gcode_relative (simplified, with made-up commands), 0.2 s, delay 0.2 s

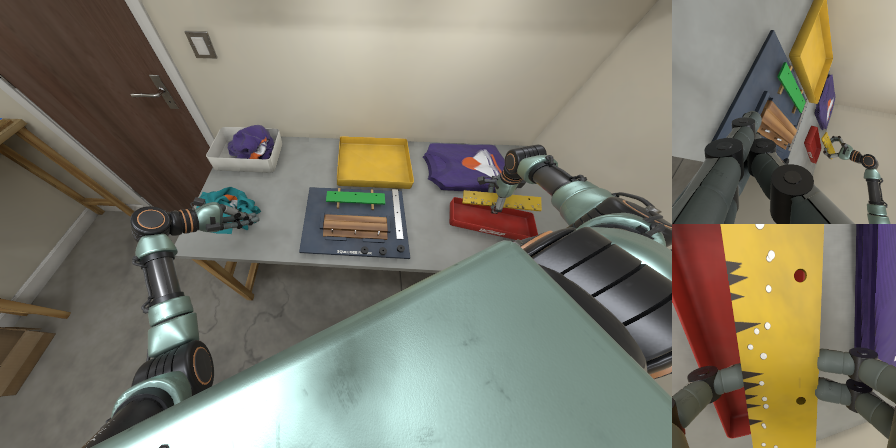R 339 -775 900, 3 -29 -96, 76 -62 21, 45, tips 0 -34 133, 12 29 130, -12 28 129. L 573 35 1008, 18 -85 -50, 10 -49 87, 0, tips 0 -26 141, 12 -28 158, -12 -23 157. Base. Camera 116 -32 1554, 48 -22 -85, -42 -91 0

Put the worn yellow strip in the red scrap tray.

T1 G91 G1 X-4.7 Y-1.3 Z-21.8 A0.2 B0.0 C-0.3 S30.2
T2 M100 (thumb) 0.0 -1.2 -2.8
T2 M100 (index) 0.0 1.1 0.8
T2 M100 (middle) 0.0 -2.5 1.5
